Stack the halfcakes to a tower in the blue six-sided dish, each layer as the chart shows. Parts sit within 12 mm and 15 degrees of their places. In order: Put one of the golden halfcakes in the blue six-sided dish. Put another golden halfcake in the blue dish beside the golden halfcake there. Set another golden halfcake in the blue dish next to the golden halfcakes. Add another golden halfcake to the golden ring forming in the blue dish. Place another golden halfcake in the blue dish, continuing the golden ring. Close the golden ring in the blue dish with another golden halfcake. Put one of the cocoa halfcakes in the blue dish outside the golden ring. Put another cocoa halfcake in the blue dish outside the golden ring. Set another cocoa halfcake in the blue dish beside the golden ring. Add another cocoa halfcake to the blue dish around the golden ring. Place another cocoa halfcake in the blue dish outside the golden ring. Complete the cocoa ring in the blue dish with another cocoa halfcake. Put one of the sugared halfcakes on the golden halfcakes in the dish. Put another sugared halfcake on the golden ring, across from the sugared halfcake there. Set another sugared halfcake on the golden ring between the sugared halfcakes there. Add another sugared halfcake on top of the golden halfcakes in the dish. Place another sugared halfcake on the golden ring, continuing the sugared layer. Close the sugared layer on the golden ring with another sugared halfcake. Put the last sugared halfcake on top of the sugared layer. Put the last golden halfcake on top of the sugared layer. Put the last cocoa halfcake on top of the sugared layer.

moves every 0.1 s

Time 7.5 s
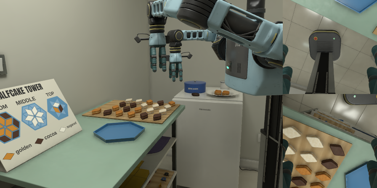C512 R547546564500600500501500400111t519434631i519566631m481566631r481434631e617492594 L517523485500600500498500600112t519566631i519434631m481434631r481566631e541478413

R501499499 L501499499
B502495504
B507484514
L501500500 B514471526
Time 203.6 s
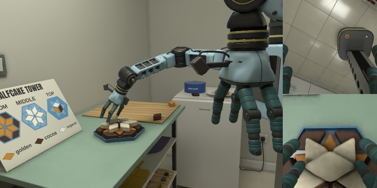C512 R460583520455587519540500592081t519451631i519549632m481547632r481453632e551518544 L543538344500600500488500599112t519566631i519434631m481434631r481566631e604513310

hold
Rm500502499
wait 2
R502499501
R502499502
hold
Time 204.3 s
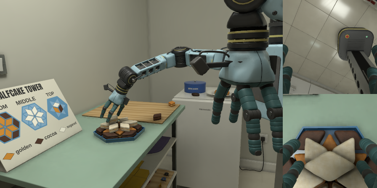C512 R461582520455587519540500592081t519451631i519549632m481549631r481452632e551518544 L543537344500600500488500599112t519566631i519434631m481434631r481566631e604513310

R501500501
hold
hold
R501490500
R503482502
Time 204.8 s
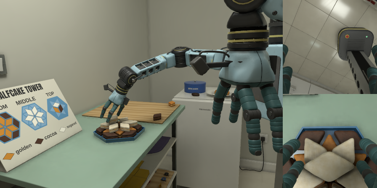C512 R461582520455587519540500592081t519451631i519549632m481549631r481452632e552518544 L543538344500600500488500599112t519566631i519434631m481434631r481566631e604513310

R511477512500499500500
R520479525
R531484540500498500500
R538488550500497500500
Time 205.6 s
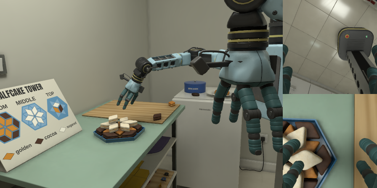C512 R480574544454587517535500594081t519451631i519549632m481549631r481452632e578521560 L543537344500600500488500599112t519566631i519434631m481434631r481566631e604513310

R545500558500497499500
R545501559501497500500
R545501559501497500500e554521504
R545502558501497500500e550519501
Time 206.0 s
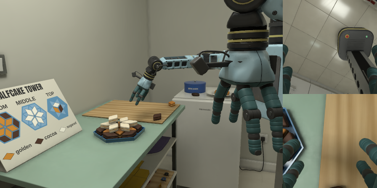C512 R493574560454587515532500595081t519451631i519549632m481549631r481452632e597526563 L543537344500600500488500599112t519566631i519434631m481434631r481566631e604513310

R545503557500497499500e547520497
R545505557500497499500
R545505557500497500500
R545506557500497500500
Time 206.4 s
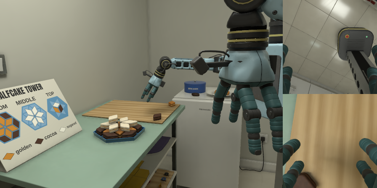C512 R510575581453587513528500596081t519451631i519549632m481549631r481452632e611532562 L543537344500600500488500599112t519566631i519434631m481434631r481566631e604513310

R545506558500497500500
R544507558501497500500e521509494
R544509557501497500500e517510494
R544511556501497500500e512510495
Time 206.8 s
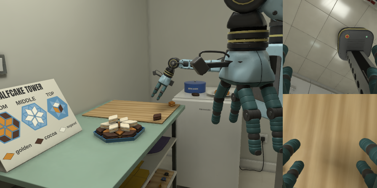C512 R525578599453587512524500597081t519451631i519549632m481549631r481452632e619535559 L543538344500600500488500599112t519566631i519434631m481434631r481566631e604513310

R544514556e507506497
R543517555500498500500e500506499
R538519549501498500500
R532519540
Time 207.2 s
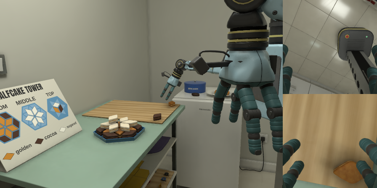C512 R539583617452587510521501598081t519451631i519549632m481549631r481452632e621537558 L543537345500600500488500599112t519566631i519434631m481434631r481566631e604513310

R523517528
R515514518
R508508510
R504504504
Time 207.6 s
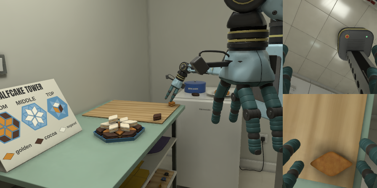C512 R545588624452587510521500598081t519451631i519549632m481549631r481452632e619538559 L543537345500600500488500599112t519566631i519434631m481434631r481566631e604513310

hold
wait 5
R500499499
hold
hold
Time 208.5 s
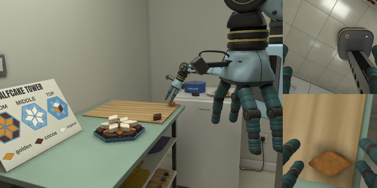C512 R546589625452587511521500598081t519451631i519549632m481549631r481452632e619538559 L543537345500600500488500599112t519566631i519434631m481434631r481566631e604513310

R500506499
R501513499
R501516499
R501514499t500505500i500497499m500495500r500503499
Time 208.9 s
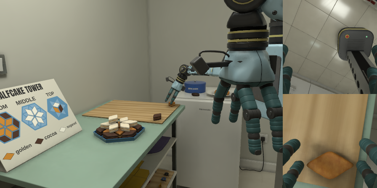C512 R546592625452587511521500598081t519451631i519549632m481549631r481452632e619539559 L543537345500600500488500599112t519566631i519434631m481434631r481566631e604513310

R501509499
Ri500496500m500495500r500504500
hold
R501499499t500504500i500493500m500492500r500507500
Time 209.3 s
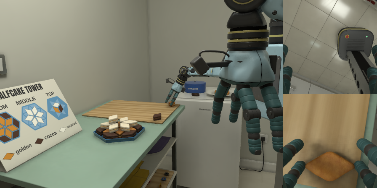C512 R546594624452587511521500598072t519456631i519545631m481545631r481454631e618539558 L543537345500600500488500599112t519566631i519434631m481434631r481566631e604513310

R501491500i500494500r500507500
R501483500t500504500i500494500m500491500r500508500
R500478500t500498500i500502500m500499500r500502500
R500478499m500499500e500497501
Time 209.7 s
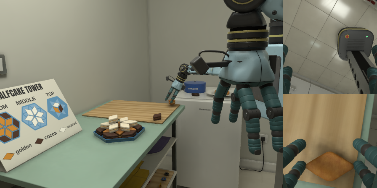C512 R546590625452587511521500598066t519458631i519541631m481544631r481455631e619538559 L543537345500600500488500599112t519566631i519434631m481434631r481566631e604513310

R500484499r500503500
R501491499
Rm500497501r500504500
hold
